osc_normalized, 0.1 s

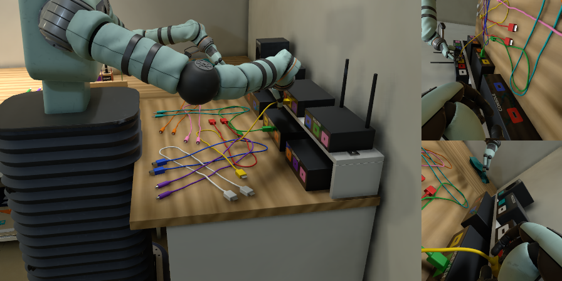R 598 -63 118, 19 18 -96, 20 95 22, 10, tips 15 25 91, 14 58 93, 5 36 62. L 509 330 119, 60 10 -79, -17 99 0, 7, tips 14 -25 90, 15 -54 91, 5 -36 63. Base. Camera 233 -1137 531, 13 90 -43, 99 -15 -2

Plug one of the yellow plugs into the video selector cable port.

[-0.084, 0.001, 0.057, 0.000, 0.000, 0.000, 0.80, 0.000, 0.000, 0.000, 0.000, 0.000, 0.000, 0.000, 0.000, 0.000, -0.003, 0.000, 0.002, 0.000, 0.000, 0.000, 0.82, 0.000, 0.000, 0.000, 0.000, 0.000, 0.000, 0.000, 0.000, 0.000, 0.000, 0.000, 0.000]
